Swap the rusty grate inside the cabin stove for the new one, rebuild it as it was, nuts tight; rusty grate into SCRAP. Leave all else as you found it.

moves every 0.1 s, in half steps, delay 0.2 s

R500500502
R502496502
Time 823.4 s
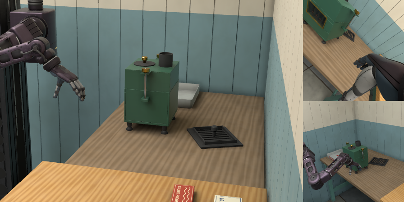C518 R429630648500600500599500488081t513490603i518589604m503590605r489590602l476588586e343606658

R502486502e500486500
R502470502e500470500
R500458502e500458500
R500448502e502456498
R500450502e502460498
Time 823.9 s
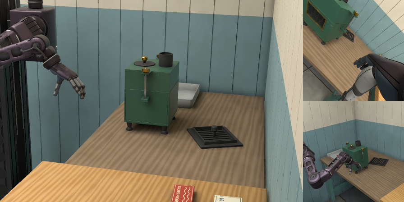C518 R429627648500600500599500488081t513490603i518589604m503590605r489590602l476588586e343604658

R502458502e502464500
R502462502e500460500
R502458502e500458500
R500458502e500458500
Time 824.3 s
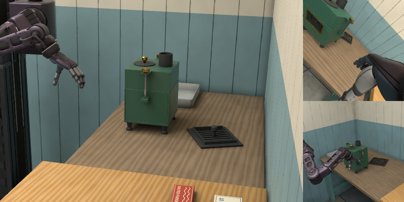C518 R429617648500600500599500488081t513490603i518589604m503590605r489590602l476588586e343595657

R500458502e500460500
R500462502e500462500
R502464502e500464500
R502464502e500464500
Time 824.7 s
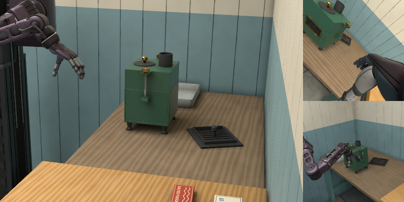C518 R429610648500600500599500488081t513490603i518589604m503590605r489590602l476588586e343587657

R502464502e500464502
R500458502e500458502
R500458502e498454502
R502466504e496456502
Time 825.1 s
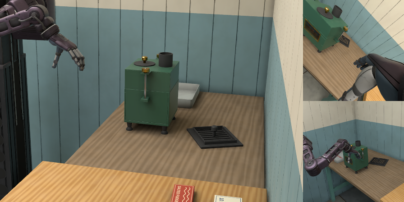C518 R429601648500600500599500488081t513490603i518589604m503590605r489590602l476588586e343579657

R502480502e496474502
hold
hold
hold
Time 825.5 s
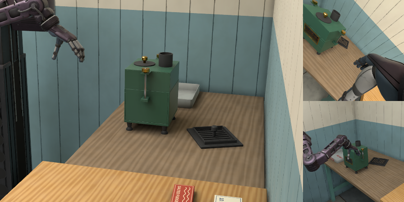C518 R429595648500600500599500488081t513490603i518589604m503590605r489590602l476588586e343571658

hold
hold
B503497502
B511488507
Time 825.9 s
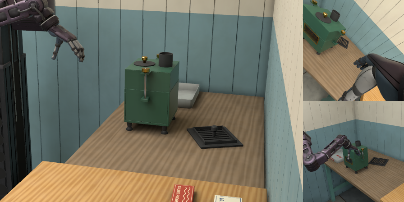C518 R429595647500600500599500488081t513490603i518589604m503590605r489590602l476588586e343571658

B522476514
B531466520
R510506494 B535461523
B535461523
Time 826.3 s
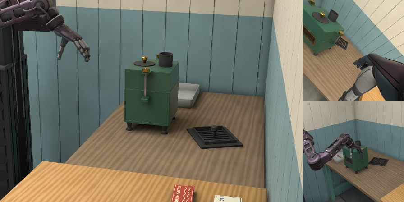C518 R436594643501600500600499491081t513490603i518589604m503590605r489590602l476588586e349571652

B529468519
B520479513
B508491505
hold
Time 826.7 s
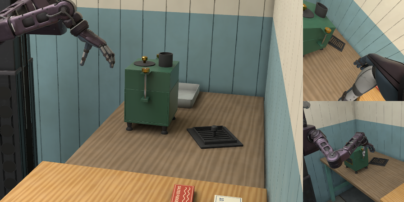C518 R455595631500600501600500497081t513490603i518589604m503590605r489590602l476588586e368571635

hold
hold
hold
hold
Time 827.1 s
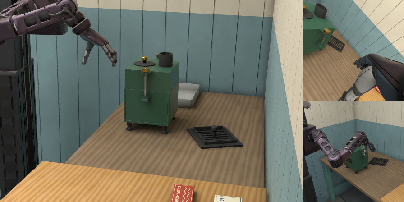C518 R457594631500600500600500498081t513490603i518589604m503590605r489590602l476588586e371571632

hold
hold
hold
hold
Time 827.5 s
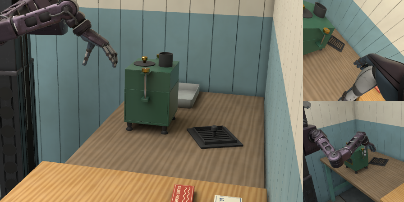C518 R458595630500600500600500498081t513490603i518589604m503590605r489590602l476588586e371571632

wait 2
Ri501500500r500491501l500498501
Rm501500500r500464495l502480506
Ri502500500m502500500r502447473l505455497
Rr502457456l506449473
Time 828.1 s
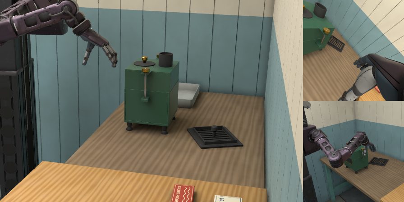C518 R458595630500600500600500498081t513490603i518589604m503590605r489584603l477586587e371571632

Rl503469461
Rl502490471
hold
Rt500501500i500499500m500499500r500501496l501500495
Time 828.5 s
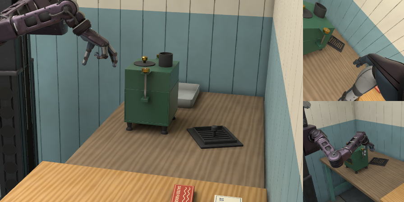C518 R458595630500600500600500498081t513490603i520589604m505590605r491533561l482532558e371571632

R510504507t500512501i500485501m500488500r500501496
R523510514t500512501
R542526525500502500500t500514501i500488500m500488500l500500499e535496488
R562546535t500513500i500489500m500488500e549500486
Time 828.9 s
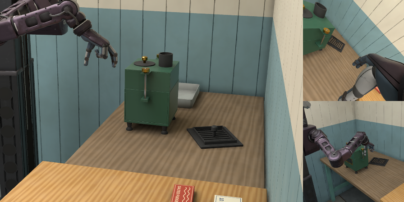C518 R458595630500600500600500498080t513493604i520584605m505586605r491534557l482533551e372571632

R575562542500502500500t500511500i500495500m500488500e561500484
R581566544500504500500t500506500i500495500m500495500e572482481
R583566544t500501500i500499500e580448476
R583568542498504498500t501514498i500492499m500494498r500500499l500500499
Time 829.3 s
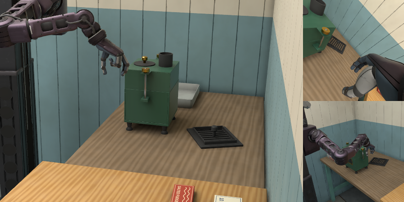C518 R469603636500600501600500496047t513510605i520568605m505570605r491534555l482533550e381571629

R583556544498508500500t500501500i500499500m500499500r501500500l501500500
R583534548498514500500t501517497i499491499m500490498r500500499l500500499
R566492553500522498500t499495501i500502501m500501501r500500501l500500501
R540444551502530498500i500503500
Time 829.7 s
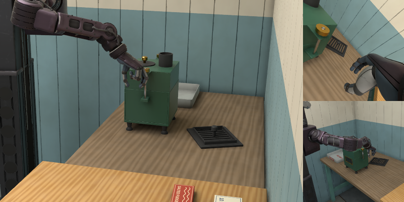C518 R488617645499600499600501491035t513518604i520564605m505565605r492534555l482533550e401555625

R518412551502534498500t499490501
R506410561500532498500
R502436580498522500500
R501466596500512500500
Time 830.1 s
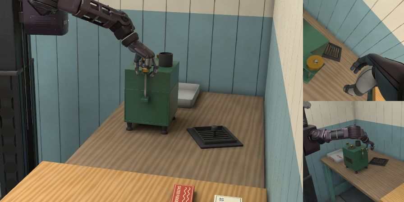C518 R496606656500600500596500471039t512514605i520566605m505565605r492533556l482533551e418540629

R500490590
R499500570
R497500540
R497500518
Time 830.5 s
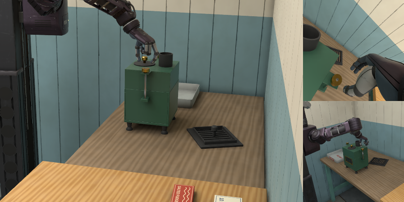C518 R496600673500600500593500464041t512513605i520566605m505566605r492534556l482533551e429530635

hold
hold
hold
hold
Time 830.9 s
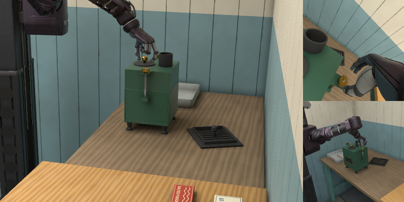C518 R496600676500600500593500464041t512513605i520566605m505566605r492534556l482533551e433528638

hold
R500498504
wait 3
R498482502
R498466502e488492497
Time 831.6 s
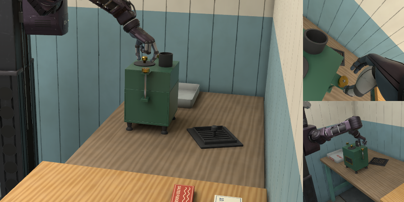C518 R496600676500600500593500464041t512513605i520566605m505566605r492534556l482533551e433528638

R498458502e486490497
R498464502e488488499
R500478502e492494499
R500490502e498500500
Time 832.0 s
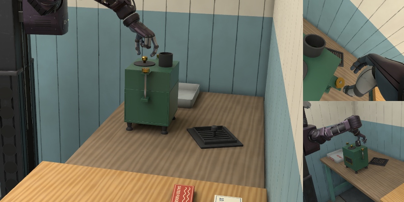C518 R496594676500600500593500464041t512513605i520566605m505566605r492534556l482533551e431527637

R500498502e500502500
Re500502500
hold
hold
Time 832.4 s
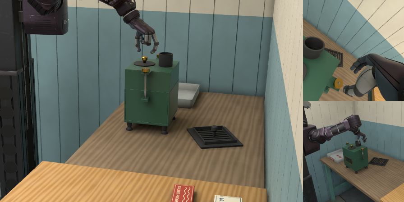C518 R496592676500600500593500464041t512513605i520566605m505566605r492534556l482533551e430525637

R498498498498502500500
R497496492
R497492486498504500500
R496490478498506498500e482494495
R492488471498508498500e476488494
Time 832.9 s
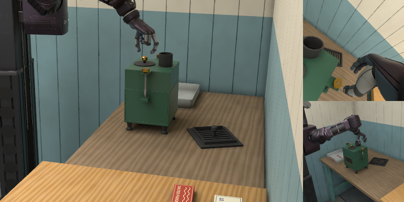C518 R496592675500600499593500463041t512513605i520566605m505566605r492534556l482533551e430526637

R490486467496510498500e474492492
R487486461496512498500e469498488
R485486455498514498500e463498487
R482484451498516498500e459496487
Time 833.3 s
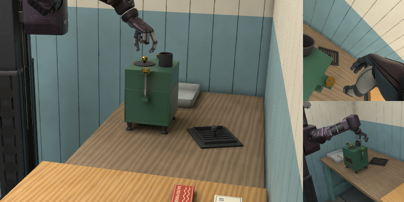C518 R495590671501600499591498459041t512513605i520566605m505566605r492534556l482533551e425524636

R480484448498516496500e457498487
R476486450500516496500e451502484
R474490450502518498500e451508484
R471494452502518498500e455514487
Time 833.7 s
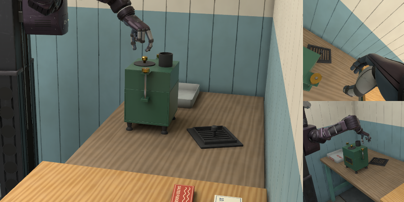C518 R491587659503600497586496449041t512513605i520566605m505566605r492534556l482533551e417524633

R471498456504516498500e453518487
R471502462506516496500e451524484
R472508468510516499500e457530485
R474512476510514499500e465536487
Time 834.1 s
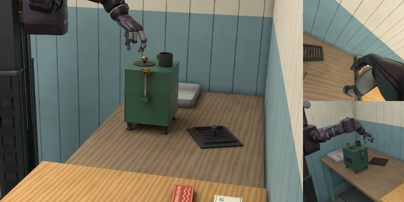C518 R486585649505600499579496439041t512513605i520566605m505566605r492534556l482533551e407526630

R477518484512510499500e465542487
R482522495514508499500e475544490
R490522505516504499500e481544491
R495524514516502499500e487550491
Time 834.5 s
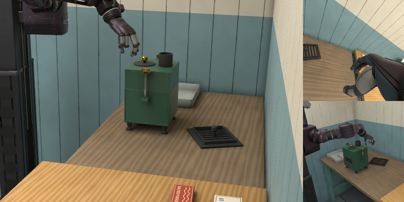C518 R481587644506600505573499432041t512513605i520566605m505566605r492534556l482533551e399533627

R500524524514500499500e500548494
R506524532514496501500e508546495
R511520539512492501500e514540495
R517514545512490501500e522536496
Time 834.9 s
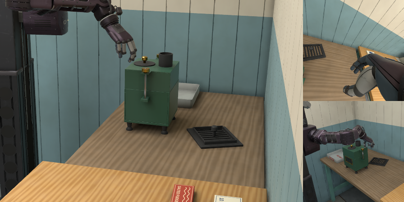C518 R479593646508598518572507431041t512513605i520566605m505566605r492534556l482533551e397543626

R518510551510488501500
R520506552508486501500
R522502552504484500500
R524496552502482500500
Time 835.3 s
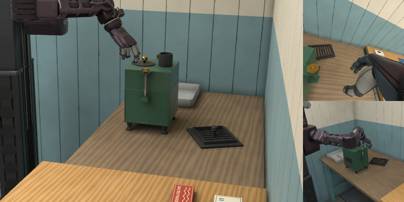C518 R482596655506596526576513437041t512513605i520566605m505566605r492534556l482533551e401551625

R522494550498482500500e542516505
R521490546496482500500
R517484541492484497500e536492505
R513484537492484499500e534478504
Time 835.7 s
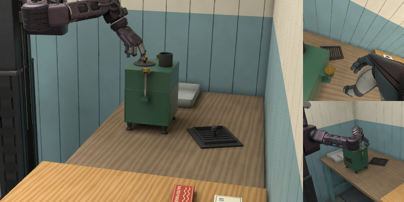C518 R486596664502596529582514445041t512513605i520566605m505566605r492534556l482533551e410557626

R514480531490486499500
R512480525488488499500
R511480519488490499500
R509478513486490499500
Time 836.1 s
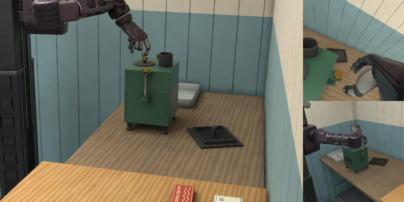C518 R489593672500597523589511455041t512513605i520566605m505566605r492534556l482533551e417554628

R505478508486492499500
R504480504486492499500
R504480502488494499500
R502482498488496499500e495406508
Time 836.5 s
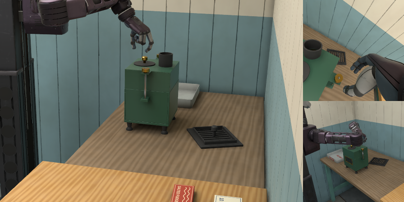C518 R491589674499599513592506461041t512513605i520566605m505566605r492534556l482533551e422552629

R502482498490498499500e495408510
R501480492488500499500e493422510
R497482490490502499500e494458506
R498490496494500500500e496484502
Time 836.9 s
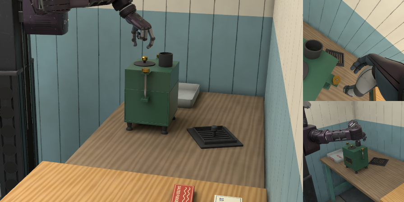C518 R492586674499600506593503464041t512513605i520566605m505566605r492534556l482533551e424541630

R500494498496500500500e500494502
R500496500e498496500
R500496502498500500500
hold
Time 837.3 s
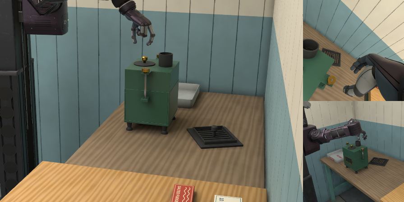C518 R492583672500600501593501463041t512513605i520566605m505566605r492534556l482533551e423535631

hold
hold
R502508504
R504520506
R507542509
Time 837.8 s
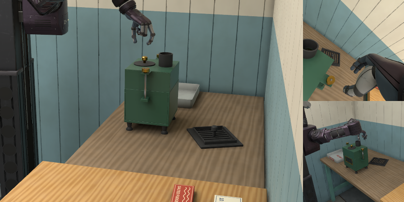C518 R492583672500600500593500463041t512513605i520566605m505566605r492534556l482533551e423534632

R511560513
R515560519
R516550523
R511538517
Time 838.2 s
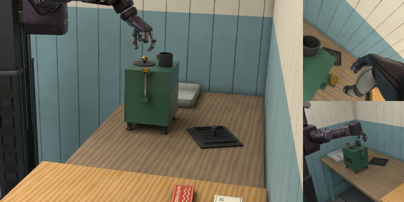C518 R493589673500600500593500463041t512513605i520566605m505566605r492534556l482533551e426536632

R503530508
R498518504
hold
hold
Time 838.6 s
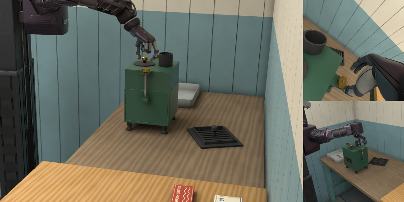C518 R496599676499600500593501463041t512513605i520566605m505566605r492534556l482533551e432538634

hold
R500518502e502502500
R498540502
R498548502
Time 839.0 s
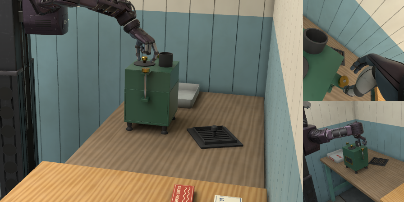C518 R496600677500600500593500463041t512513605i520566605m505566605r492534556l482533551e432538634

R500542502e504530496
R500524500
hold
R498500502
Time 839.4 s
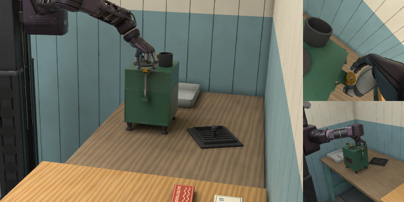C518 R496610677500600500593500463041t512513605i520566605m505566605r492534556l482533551e434541635

Rt500506500i500495500m500495500
hold
Rt500506500m500495500
Rt500505500i500496500m500495500
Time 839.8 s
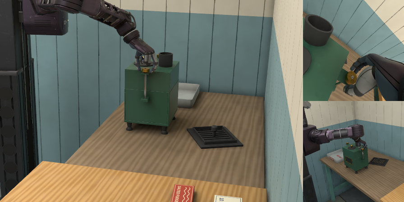C518 R496610676500600500593500463035t512516605i520564605m505563605r492534556l482533551e434543635

Rt500504500i500496500m500495500
Rt500504500i500496500m500495500
Rt500499499i500496500m500500499
Rt500503499i500499500m500498499l500500499
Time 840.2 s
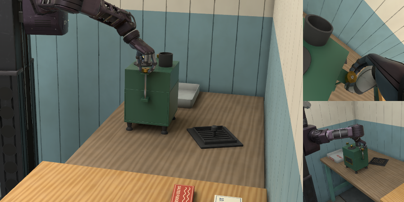C518 R496610676500600500593500463026t512520605i520558605m505558606r492534556l482533551e434543635

Rt501508498i500498499m500496498r500500498
Rt501513497i500497499m500494498l501500498
Rt501510498r500500497l501500498
Rm500495499l501500498
Rr500500498l501500498
Rr500500498l500500498
hold
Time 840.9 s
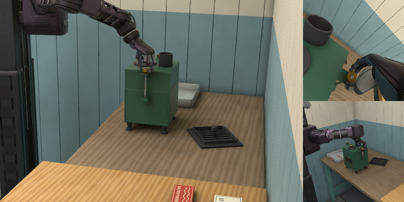C518 R496610676500600500593500463024t513521604i520558605m505558605r492533553l483533548e434543635

Rr500500498l500500498
Rt501515496i499494498m500492497r500500498
Rt502521494i498491498m500489496l500501498
R500498502500494500500t502522493i498490498r500501498
R500498502500486500500t502522493m500489496
R500498502500466500500i499490497l500501499e471516484
R500500502500438500500r500501499
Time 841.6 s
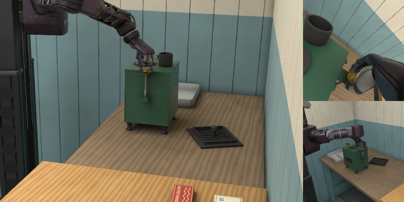C518 R496610676500600500593500464023t513522604i519557605m505557605r492533549l482534544e434543635

R498500502500416500500t501519494i499492498m499490497l500501499e448524476
R498500502500408500500i499493498m499491497
R498500504500410500500t501521493i499491497m500489496r499501499
R500500502500414498500t501523492i499489497m500488495
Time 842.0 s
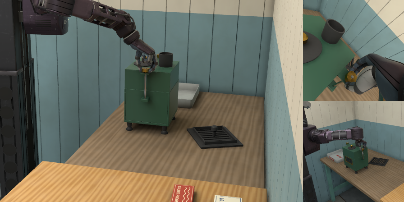C518 R496610676499600500600501494023t513522604i520557605m506557605r492535548l482535543e426546631

R500500502500416498500t501525490i499488496m500487494e502508500
R500500502500414500500m500487495r500501500e514522503
R500500504500420500500
R500498504500438498500
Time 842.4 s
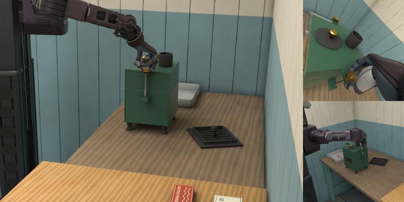C518 R496610676500600500581500558022t513522604i520557605m505557605r491535547l482535543e423547630

R500498504500462498500t501517495i498492498m500491497
R498498504500484500500t500504499i500498499m500498499
R498498504500504500500t500499500i500502500m500501500
R498500504500538500500t500497500i500504500m500503500
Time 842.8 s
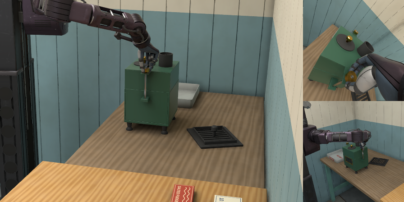C518 R496610676500600500550500587022t513522604i520557605m505557605r491536547l482535543e427550631

R498500502498566500500t500494500i500507501m500507500r500499501l500500501
R498500502498580500500t500492500i500508501m500508500r500498503l501498502
R498498504500584500500t500494500i500504500m500505500r500500503l501498503
R498498504502588500500t500497500r500499503l501498503
